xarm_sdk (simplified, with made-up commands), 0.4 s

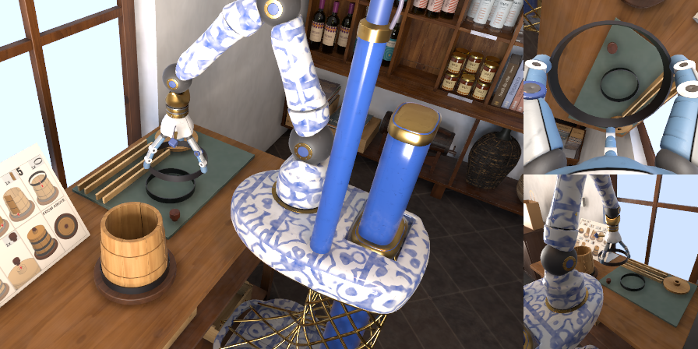R 419 66 225, 1 -1 -100, 100 -1 1, 142, tips 0 -90 142, 77 45 142, -78 45 142. Base. Camera -247 978 1049, 32 -73 -61, -88 -47 10
arm.set_servo_cartesian([418.6, 66.5, 224.7, 179.5, 0.6, 89.5])
arm.set_gripper_position(850)
arm.move_thumb(0.0, -89.9, 141.7)
arm.move_index(77.2, 44.5, 141.9)
arm.move_middle(-77.8, 44.5, 141.8)
base.move(0.0, 0.0, 0.0)

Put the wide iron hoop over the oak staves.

arm.set_servo_cartesian([401.0, 173.2, 243.9, 179.7, 0.1, 89.6])
arm.move_thumb(0.0, -50.9, 149.8)
arm.move_index(21.6, 13.0, 147.2)
arm.move_middle(-20.6, 12.2, 147.2)
base.move(-0.1, 0.0, 0.0)
